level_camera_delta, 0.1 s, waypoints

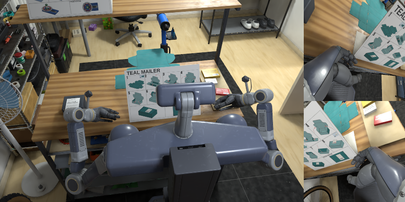R 319 895 858, -89 43 -14, 11 51 85, 31, tips 15 24 124, 21 70 125, 4 70 125, -12 71 122, -28 73 109. L -199 896 799, 90 43 7, 30 -50 -81, 31, tips 15 -24 124, 21 -70 125, 4 -70 125, -12 -71 122, -28 -73 109. Base. Camera 1926, -2 71 71, 100 2 0

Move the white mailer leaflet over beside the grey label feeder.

R501510500500500499500t500500500i500500499m500500500r500500500l500500500 L500510500t500500500i500500499m500501499r500500500l500500500 B500500500
